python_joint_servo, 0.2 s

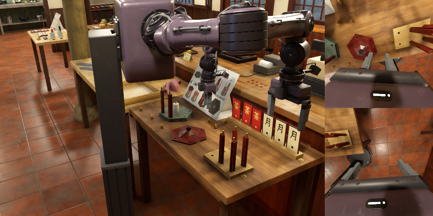R joints 123 72 -124 114 -84 8 115, 412 -352 398, 0 0 -100, 25 -97 0, 110. L joints 80 50 -109 116 -68 -18 -31, 364 189 225, 0 0 -100, -8 -100 0, 36. Torso joints 938. Base. Camera -123 -1087 826, 18 89 -41, 98 -22 -4
right.servo_j([2.155, 1.258, -2.167, 1.995, -1.467, 0.138, 2.014])
right.gripper.move(0.110)
left.servo_j([1.391, 0.870, -1.907, 2.018, -1.180, -0.308, -0.543])
left.gripper.move(0.036)
torso.move(0.938)
base.move(0.000, 0.000, 0.000)

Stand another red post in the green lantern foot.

left.servo_j([1.366, 0.700, -1.859, 1.924, -1.221, -0.292, -0.358])
